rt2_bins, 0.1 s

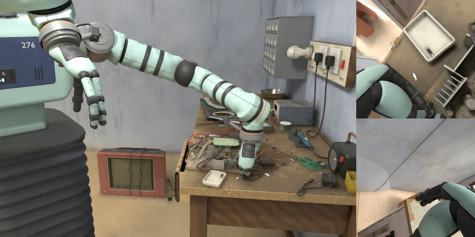R 505 32 287, 0 0 -100, 100 0 0, 81, tips 13 -10 103, 18 89 104, 3 90 105. L 459 506 6, -33 45 -83, -49 67 56, 0, tips 18 -22 106, 16 -33 97, 4 -34 54. Camera 972 -134 422, -76 58 -30, 61 79 -1

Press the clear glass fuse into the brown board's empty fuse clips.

0 128 128 128 128 128 128 0 128 128 128 128 128 128 128 128 128 129 128 129 128 128 128 255 128 128 128 128 128 128 128 128 128
